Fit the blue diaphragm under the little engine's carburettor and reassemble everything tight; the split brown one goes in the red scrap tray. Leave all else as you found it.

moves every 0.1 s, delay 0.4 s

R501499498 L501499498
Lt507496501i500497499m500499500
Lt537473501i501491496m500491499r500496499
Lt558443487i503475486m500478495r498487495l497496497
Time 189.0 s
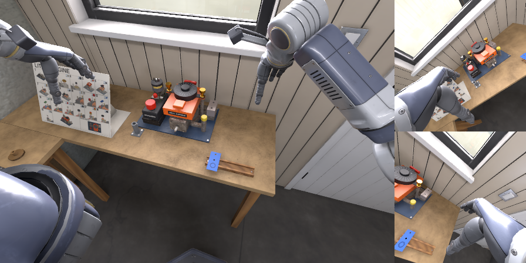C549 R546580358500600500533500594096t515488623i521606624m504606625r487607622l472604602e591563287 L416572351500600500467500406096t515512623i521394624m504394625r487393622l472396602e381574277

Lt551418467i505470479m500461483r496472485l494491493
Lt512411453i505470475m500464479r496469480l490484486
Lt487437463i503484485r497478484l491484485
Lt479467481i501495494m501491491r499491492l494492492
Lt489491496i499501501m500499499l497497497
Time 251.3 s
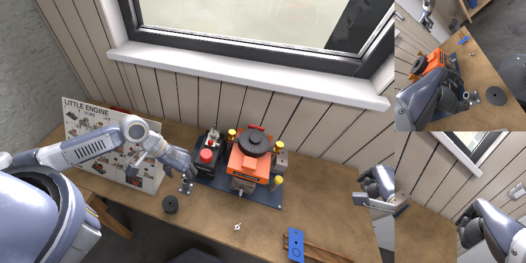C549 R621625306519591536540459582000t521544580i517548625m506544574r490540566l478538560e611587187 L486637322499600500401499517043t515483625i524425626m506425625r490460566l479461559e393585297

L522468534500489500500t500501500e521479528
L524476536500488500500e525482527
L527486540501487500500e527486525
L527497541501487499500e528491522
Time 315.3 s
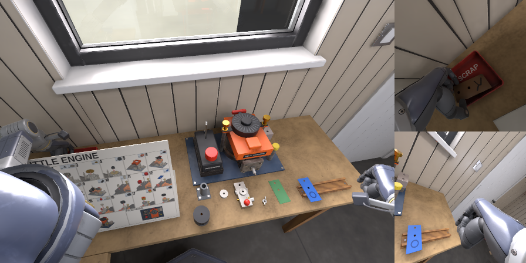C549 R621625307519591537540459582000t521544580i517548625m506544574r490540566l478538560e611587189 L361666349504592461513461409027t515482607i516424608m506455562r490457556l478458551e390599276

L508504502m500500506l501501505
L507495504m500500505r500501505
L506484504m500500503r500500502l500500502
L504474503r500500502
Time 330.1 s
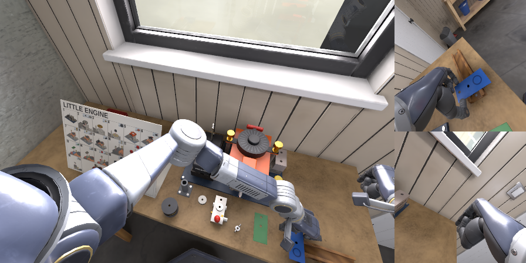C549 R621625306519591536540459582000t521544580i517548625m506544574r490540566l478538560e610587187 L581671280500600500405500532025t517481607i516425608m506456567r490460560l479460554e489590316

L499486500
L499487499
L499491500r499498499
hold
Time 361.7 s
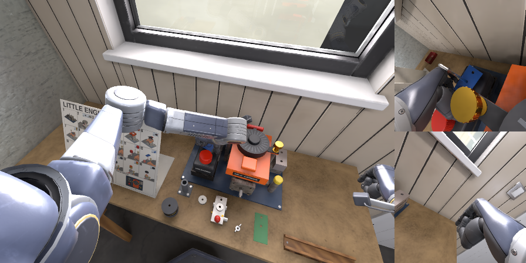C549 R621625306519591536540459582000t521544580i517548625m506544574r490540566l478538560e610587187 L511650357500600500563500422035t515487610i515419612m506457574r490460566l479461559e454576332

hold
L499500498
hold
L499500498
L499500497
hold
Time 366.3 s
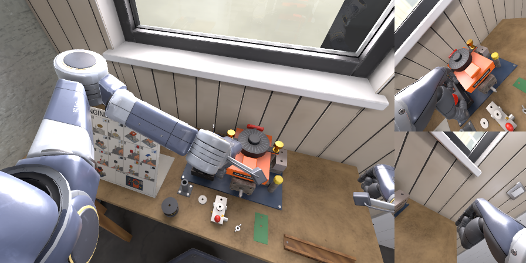C549 R621625306519591536540459582000t521544580i517548625m506544574r490540566l478538560e611586187 L524622316500600500438500421030t516484607i516422608m506457575r490460567l479461560e439554332

L513503479499518500500
L514505480499518499500e509499501
L514507482500518499500e510501501
L514509483500518500500e512503501
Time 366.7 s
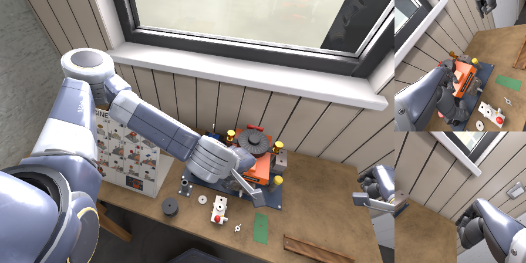C549 R621625306519591536540459582000t521544580i517548625m506544574r490540566l478538560e610587187 L530623306500600501419500442030t516484607i516422608m506457575r490460567l479461560e444554333

L515513484500518500500e514506501
L516516486500518499500e514506501
L516520488500518499500
L516525491500519500500
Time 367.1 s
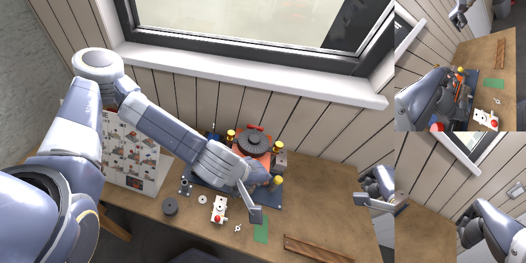C549 R621625306519591536540459582000t521544580i517548625m506544574r490540566l478538560e611586187 L536625298500600500406500467030t516484607i516422608m506457575r490460567l479461560e449554333

L518532494500519500500
L519537497500518499500e525509498
L519541500500517499500
L518542502500516500500
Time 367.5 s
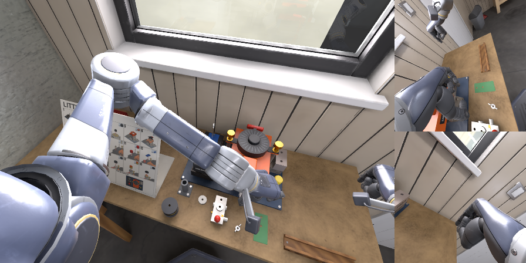C549 R621625306519591536540459582000t521544580i517548625m506544574r490540566l478538560e611587187 L544635293500600500400500494030t516484607i516422608m506457575r490460567l479461560e456557333

L514534503500512500500
L509522503500508499500e519503495
L504511501500504499500r500500499e507504498
Le503503499
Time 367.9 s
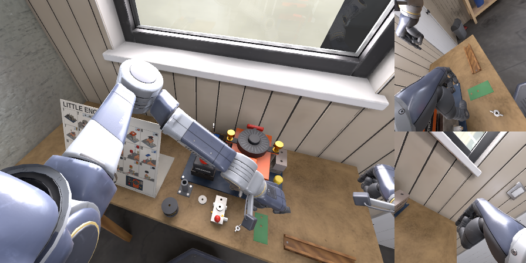C549 R621625306519591536540459582000t521544580i517548625m506544574r490540566l478538560e610586187 L552653292499600500402499521030t516484607i516422608m506457575r490460567l479461560e469560331

hold
hold
hold
hold
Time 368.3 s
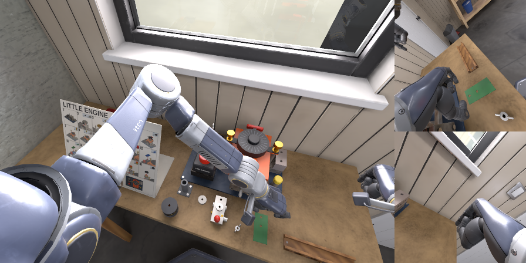C549 R621625306519591536540459582000t521544580i517548625m506544574r490540566l478538560e610587187 L555659293500600500404500528030t516484607i516422608m506457575r490460566l479461560e474562330

hold
L499511499
L499523499e500526498
L499528498e497534497
L499527499
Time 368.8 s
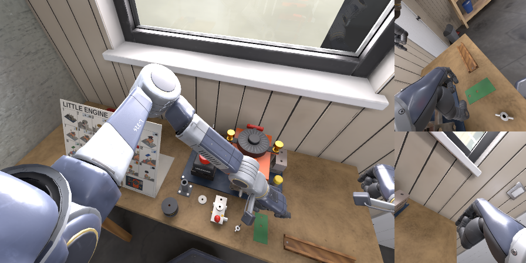C549 R621625306519591536540459582000t521544580i517548625m506544574r490540566l478538560e610586187 L555659293500600500404500528030t516484607i516422608m506457575r490460566l479461560e474561330

L499522500
L499516500
L499508499
hold
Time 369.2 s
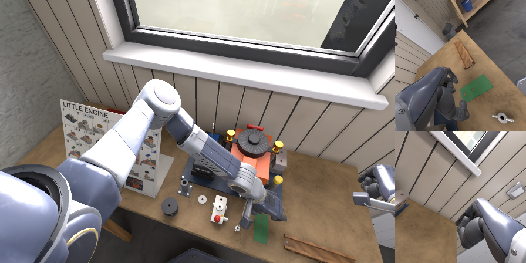C549 R621625306519591536540459582000t521544580i517548625m506544574r490540566l478538560e610587187 L556670293500600500404500528030t516484607i516422608m506457575r490460566l479461560e474573329

hold
hold
hold
hold
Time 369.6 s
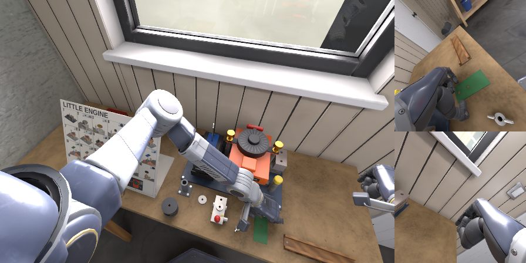C549 R621625306519591536540459582000t521544580i517548625m506544574r490540566l478538560e610587187 L556675293500600500404500528030t516484607i516422608m506457575r490460566l479461560e474577328

L499501499
hold
L499501499
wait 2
Lt501495499i501505500
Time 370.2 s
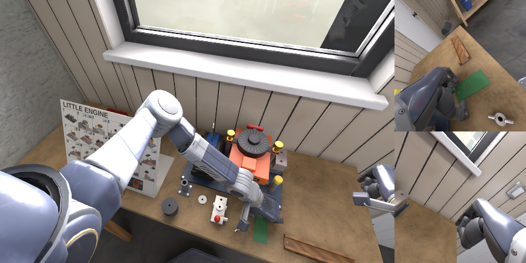C549 R621625306519591536540459582000t521544580i517548625m506544574r490540566l478538560e610587187 L556675293500600500404500528030t516484607i516422607m506457575r490460566l479461560e475577328

L499502499
Lt501495500
Lt500500501i499500500
Lt500497499i500504499m500500499r500500499l500500499
L497502499t500492498i501508498m500500497r500500497l500500497
Lt501489498i502511497l501500497
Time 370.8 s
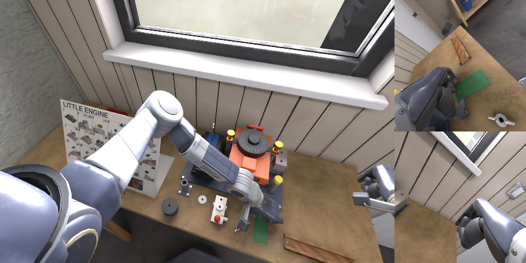C549 R621625306519591536540459582000t521544580i517548625m506544574r490540566l478538560e610587187 L556675293500600500404500528025t517481606i517425607m506457575r490460566l479461560e475577328

L498503499m500500497r500500497
Li502512497m500500497r500500497l501499498
Lm500500497l501500498
Lm500500497r500500497l500500498
Lm500500497r500500497l500500498
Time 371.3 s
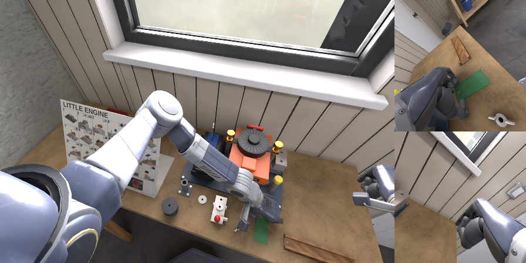C549 R621625306519591536540459582000t521544580i517548625m506544574r490540566l478538560e610587187 L556675293501600500404501528025t517481606i517425607m506457572r490460563l479461557e475577328

L497503499
Lt500489497m500500497r500499498l500499498
hold
L497501499m500500497r499499498l500499498
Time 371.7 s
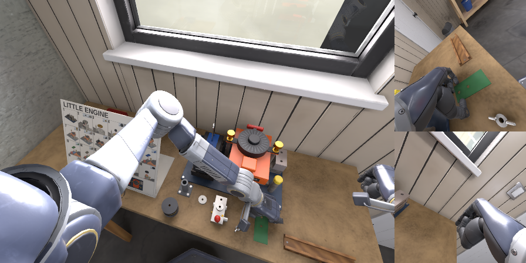C549 R621625306519591536540459582000t521544580i517548625m506544574r490540566l478538560e610587187 L556675293500600500404500528025t517481606i517425607m506457568r491460560l479460555e475577328

L497498499
L498494499
L499489499m500498499r500498499l500499499
L499486499
L499484499
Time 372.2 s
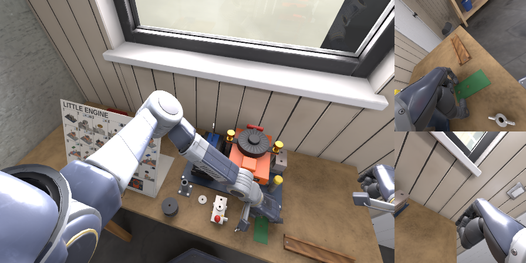C549 R621625306519591536540459582000t521544580i517548625m506544574r490540566l478538560e610587187 L556675293500600500404500528025t517481607i517425608m506457564r490459557l479459552e474577328

L499487499
L499493499
hold
hold
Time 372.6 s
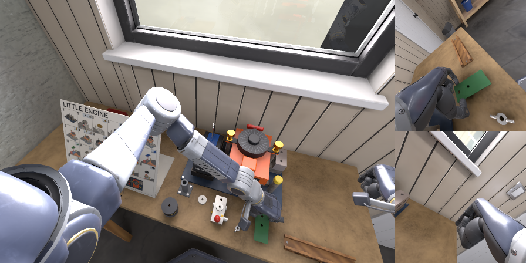C549 R621625306519591536540459582000t521544580i517548625m506544574r490540566l478538560e610587187 L556670293500600500404500528026t517481607i517425608m506455563r490458556l478458551e473574329

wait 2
Le496506500
Le486521499
Le479532497
Le479537493
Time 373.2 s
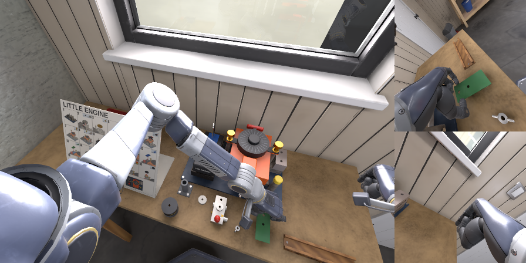C549 R621625306519591536540459582000t521544580i517548625m506544574r490540566l478538560e610587187 L556668293500600500404500528026t517481607i517425608m506455563r490457556l478458551e473573329

Le479538490
L499499499e481538486
Le483537483
Le486536480
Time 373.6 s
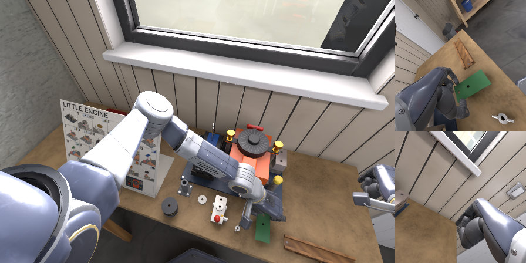C549 R621625306519591536540459582000t521544580i517548625m506544574r490540566l478538560e610587187 L556668293500600500404500528026t517481607i517425608m506455563r490457556l478458551e465585328

Le488535477
Le491534475
Le494532473
L495495499e493523479
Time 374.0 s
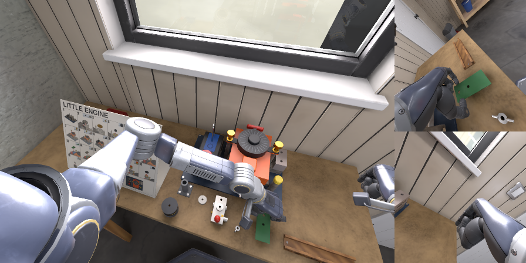C549 R621625306519591536540459582000t521544580i517548625m506544574r490540566l478538560e610587187 L556668293500600500404500528026t517481607i517425608m506455563r490457556l478458551e459597323

L489487499e490509491
L482476500
L475466500
L471460500
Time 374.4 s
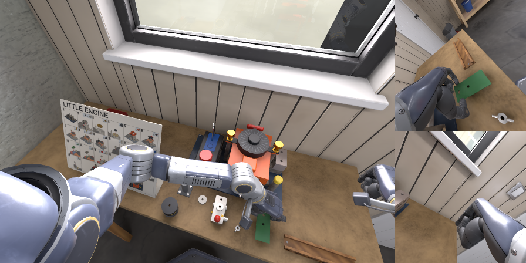C549 R621625306519591536540459582000t521544580i517548625m506544574r490540566l478538560e610587187 L555668293500600500404500528026t517480607i517425608m506455563r490457556l478458551e453614310

L469457499
L468456499500501501500e478486509
L468456499e479484510
L468457500e479484509
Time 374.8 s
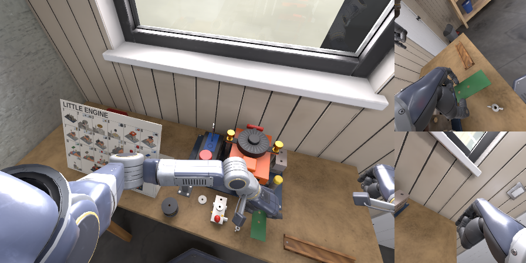C549 R621625306519591536540459582000t521544580i517548625m506544574r490540566l478538560e610587187 L547656293501600500404500528026t517480607i517425608m506455563r490457556l478458551e444613311

L468457499
L467456500
L468456501499501500500
L469458506
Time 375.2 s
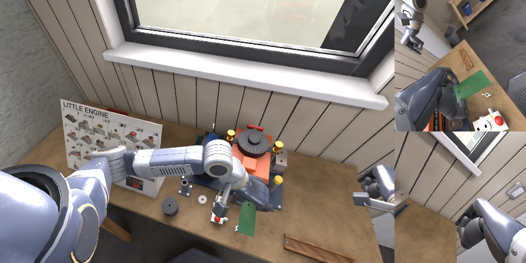C549 R621625306519591536540459582000t521544580i517548625m506544574r490540566l478538560e611587187 L534637294500600501404500528026t517480607i517425608m506455563r490457556l478458551e435607314

L469460514500501501500
L473466525500501501500e482478505
L480475537e484482503
L487487546499501500500e490488502
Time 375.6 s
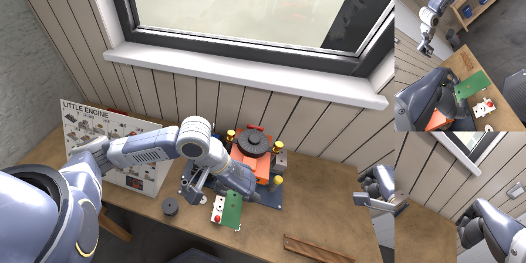C549 R621625306519591536540459582000t521544580i517548625m506544574r490540566l478538560e611587187 L520618295501600500404501529026t517480607i517425608m506455563r490457556l478458551e427601316

L494498550
L500505551
L504510550
L505513550
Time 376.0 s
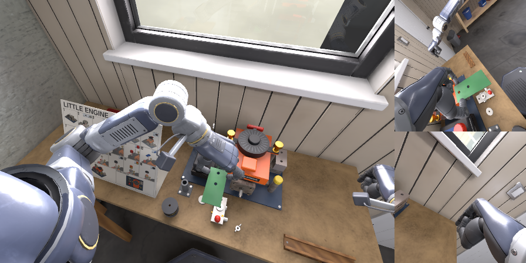C549 R621625306519591536540459582000t521544580i517548625m506544574r490540566l478538560e611587187 L510606308500600501404500529026t517480607i517425608m506455563r490457556l478458551e420594317

L505513550e513492510
L505513550501500500500e515489512
L505513550e518490512
L506513549e521490512
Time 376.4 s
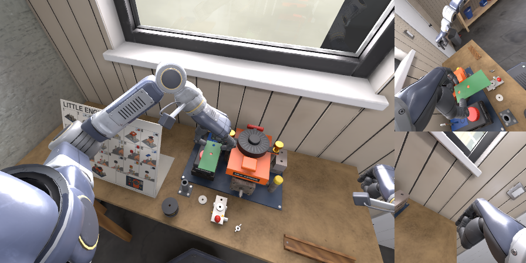C549 R621625306519591536540459582000t521544580i517548625m506544574r490540566l478538560e611587187 L511609330500600499405500530026t517480607i517425608m506455563r490457556l478458551e423593320

L506512548e524488513
L504511541501500500500
L502509530
L501507517
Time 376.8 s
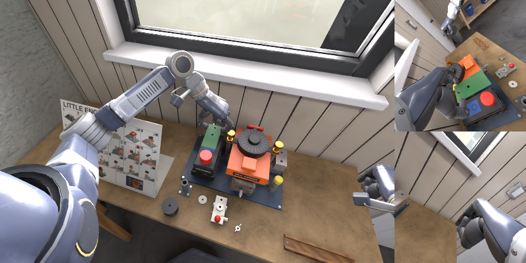C549 R621625306519591536540459582000t521544580i517548625m506544574r490540566l478538560e611587187 L514615353500600499405500531026t517480607i517425608m506455563r490457556l478458551e431588325

L500507507
L499506502
hold
hold
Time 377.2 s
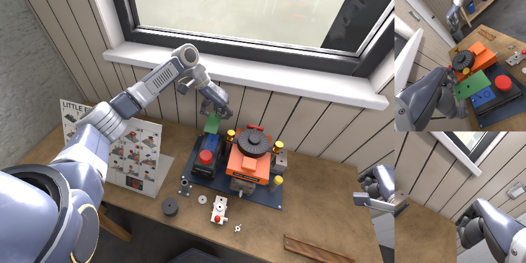C549 R621625305519591536540459582000t521544580i517548625m506544574r490540566l478538560e610586186 L516619369500600500405500531026t517480607i517425608m506455563r490457556l478458551e439584328

hold
hold
hold
hold
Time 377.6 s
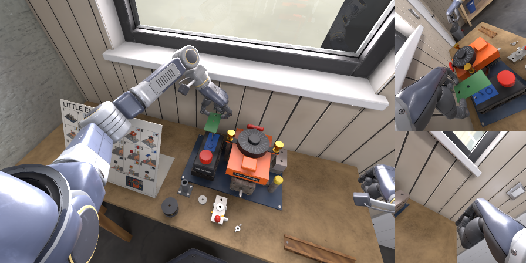C549 R621625305519591536540459582000t521544580i517548625m506544574r490540566l478538560e611586186 L516621370500600500405500531026t517480607i517425608m506455563r490457556l478458551e440585328

hold
L500503499
L500506499
L500507499
L500505499
L500503499
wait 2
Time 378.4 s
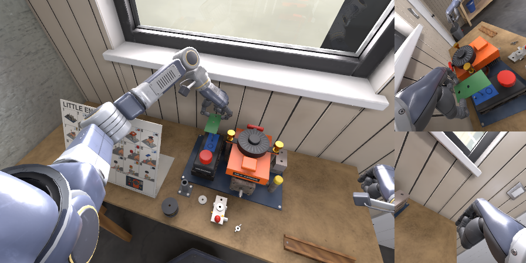C549 R621625305519591536540459582000t521544580i517548625m506544574r490540566l478538560e611586187 L516623370500600500405500531026t517480607i517425608m506455563r490457556l478458551e440586328

hold
hold
hold
hold
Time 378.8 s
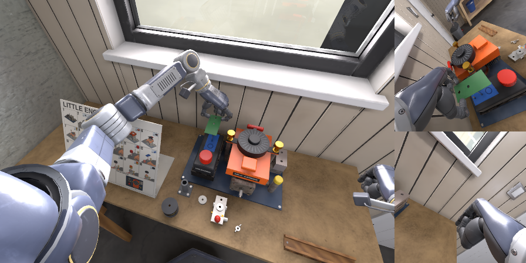C549 R621625305519591536540459582000t521544580i517548625m506544574r490540566l478538560e611586186 L517625370500600500405500530026t517480607i517425608m506455563r490457556l478458551e440587327

Le499493503
L499499499500501500500e495485504
L499499499e493481505
Le493479505
Le494479504
Le496479504
Le497480503
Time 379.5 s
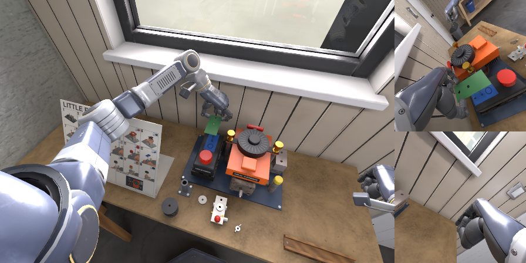C549 R621625305519591536540459582000t521544580i517548625m506544574r490540566l478538560e611587186 L517625370500600500405500531026t517480607i517425608m506455563r490457556l478458551e438581329

hold
hold
hold
L499500500500499499500
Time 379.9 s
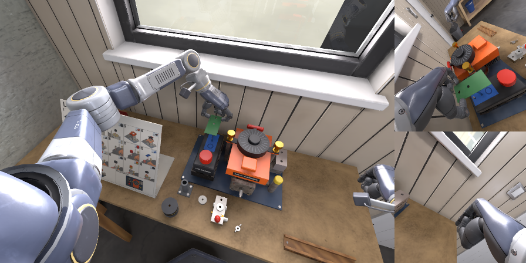C549 R621625305519591536540459582000t521544580i517548625m506544574r490540566l478538560e611586186 L517625370500600500405500531026t517480607i517425608m506455563r490457556l478458551e436572331

L499501500
hold
hold
hold
